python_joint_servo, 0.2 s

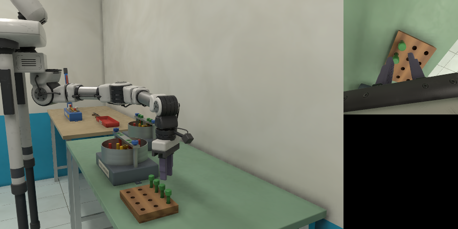R joints 29 92 94 55 86 87 141, 610 -562 944, 0 -1 -100, -71 -70 1, 32. Torso joints 687. Base. Camera 323 -1365 1290, 35 92 -17, 94 -35 1
arm.servo_j([0.508, 1.609, 1.641, 0.962, 1.500, 1.525, 2.462])
arm.gripper.move(0.032)
torso.move(0.687)
base.move(0.000, 0.000, 0.000)

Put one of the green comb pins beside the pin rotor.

arm.servo_j([0.549, 1.576, 1.657, 0.889, 1.518, 1.491, 2.494])
